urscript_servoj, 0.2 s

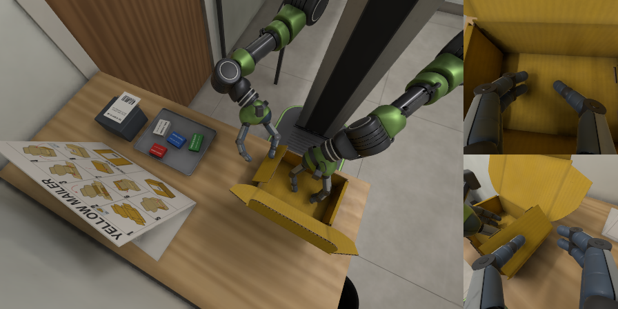R joints 16 -5 94 64 -95 12, 530 -145 111, 72 51 -47, 62 -78 10, 50, tips 0 -33 146, 12 33 147, -12 34 146. L joints -24 -2 89 28 -49 87, 540 18 23, 58 8 -81, -2 -99 -11, 40, tips 0 29 146, 12 -28 147, -12 -28 147. Torso joints 718. Base. Camera 772 -70 670, -34 -24 -91, -49 87 -5
servoj([0.2723, -0.0835, 1.6462, 1.1256, -1.6641, 0.2008]) # right
rq_move(154) # right
set_thumb([0.000, -0.033, 0.146]) # right
set_index([0.012, 0.033, 0.147]) # right
set_middle([-0.012, 0.034, 0.146]) # right
servoj([-0.4240, -0.0329, 1.5580, 0.4860, -0.8466, 1.5203]) # left
rq_move(175) # left
set_thumb([0.000, 0.029, 0.146]) # left
set_index([0.012, -0.028, 0.147]) # left
set_middle([-0.012, -0.028, 0.147]) # left
set_torso([0.718])
set_base([0.000, 0.000, 0.0000])

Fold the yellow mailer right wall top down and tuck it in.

servoj([0.2993, -0.0909, 1.5626, 1.3112, -1.6109, 0.3186]) # right
rq_move(150) # right
set_thumb([0.000, -0.036, 0.146]) # right
set_middle([-0.012, 0.033, 0.146]) # right
servoj([-0.4342, -0.0173, 1.5093, 0.4585, -0.8412, 1.5343]) # left
rq_move(130) # left
set_thumb([0.000, 0.051, 0.147]) # left
set_torso([0.717])
set_base([0.000, 0.000, 0.0001])
